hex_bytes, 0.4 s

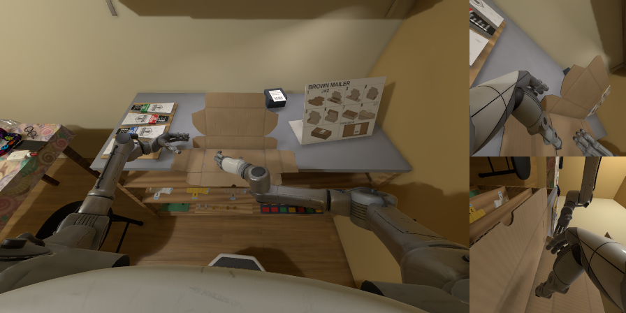R -21 631 462, 0 53 85, -99 -11 7, 82, tips 11 2 134, 25 101 135, 6 100 136, -11 101 131. L -251 594 531, 98 15 -11, -8 -23 -97, 104, tips 9 10 133, 25 -111 135, 6 -112 136, -11 -113 131. Base. Head 5 53. Camera 1491, 0 80 60, 100 0 0

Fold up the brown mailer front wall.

7967D3862881BAD7DB3D88018027FB7F98028068008027F38008008006F6C9081886D8A97C2002800800800800800800800800800800800800800800800800800
